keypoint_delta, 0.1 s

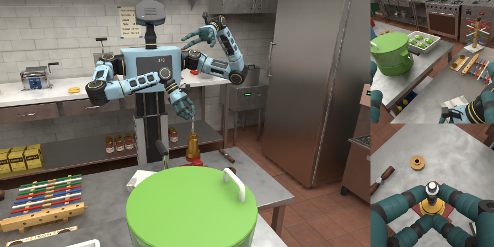R 13 438 1148, 52 80 -30, -50 0 -87, 7, tips 18 -11 130, 19 12 130, -19 5 130, -19 -5 130. L 53 113 1194, -48 30 -82, -84 10 53, 112, tips 19 66 131, 19 -66 131, -19 -66 131, -19 66 131. Base. Camera 733, -1 38 92, 100 1 0

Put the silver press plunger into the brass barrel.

R500506501496501493503501506t500521489i500467479m500469477r500531477 L500500500 B500500500
